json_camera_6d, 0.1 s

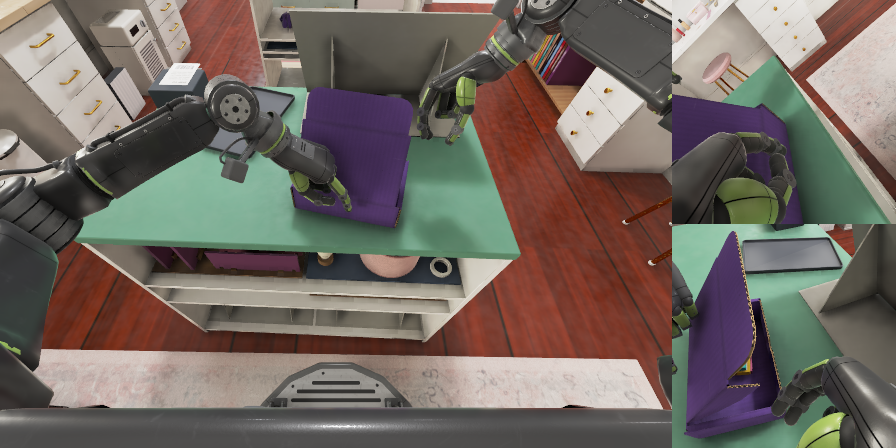R 187 -163 526, -15 90 41, -65 -40 64, 31, tips 15 24 125, 24 70 125, 6 70 125, -10 40 66, -21 39 60. L -39 -43 551, 0 55 84, -100 -3 2, 0, tips 33 -78 94, 29 -110 121, 5 -40 64, -10 -38 59, -22 -38 54. Base. Head 0 55. Camera 1224, 0 -57 -82
{"right": {"position": [0.187, -0.163, 0.526], "rotation": [-0.744, 0.173, -0.646, -0.652, -0.401, 0.643], "gripper": 0.031, "thumb": [0.015, 0.024, 0.125], "index": [0.024, 0.070, 0.125], "middle": [0.006, 0.070, 0.125], "ring": [-0.010, 0.040, 0.066], "little": [-0.021, 0.039, 0.060]}, "left": {"position": [-0.039, -0.043, 0.551], "rotation": [-0.032, 0.835, -0.549, -0.999, -0.026, 0.019], "gripper": 0.000, "thumb": [0.033, -0.078, 0.094], "index": [0.029, -0.110, 0.121], "middle": [0.005, -0.040, 0.064], "ring": [-0.010, -0.038, 0.059], "little": [-0.022, -0.038, 0.054]}, "base": [0.000, 0.000, 0.000], "head": [0.000, 0.960]}

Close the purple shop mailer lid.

{"right": {"position": [0.185, -0.168, 0.525], "rotation": [-0.669, 0.309, -0.675, -0.736, -0.397, 0.548], "gripper": 0.032, "thumb": [0.015, 0.023, 0.125], "index": [0.023, 0.070, 0.125], "middle": [0.006, 0.070, 0.125], "ring": [-0.010, 0.040, 0.065], "little": [-0.021, 0.039, 0.059]}, "left": {"position": [-0.039, -0.044, 0.551], "rotation": [-0.032, 0.835, -0.550, -0.999, -0.026, 0.019], "gripper": 0.000, "thumb": [0.032, -0.078, 0.094], "index": [0.028, -0.109, 0.122], "middle": [0.005, -0.040, 0.064], "ring": [-0.010, -0.037, 0.059], "little": [-0.021, -0.037, 0.055]}, "base": [0.000, 0.000, 0.000], "head": [0.003, 0.960]}
